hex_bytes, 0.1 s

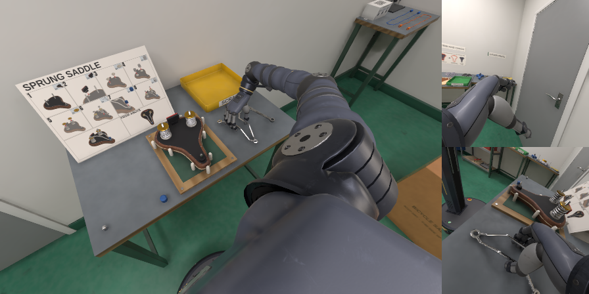R 81 599 561, 14 97 -19, -81 0 -59, 39, tips 15 14 124, 21 70 125, 4 67 125, -12 69 122, -27 87 109. L -578 212 -58, -71 50 50, 70 42 57, 96, tips 15 12 123, 21 -106 124, 4 -106 125, -13 -107 122, -28 -104 102. Base. Head -50 53. Camera 1417, 0 80 59, 100 0 0

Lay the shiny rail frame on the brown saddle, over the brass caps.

8008008008008008009CF8008008008008008008007EC800800819801800800800800800800800800800000800800800800800800800800800800800800800800800800800800800800
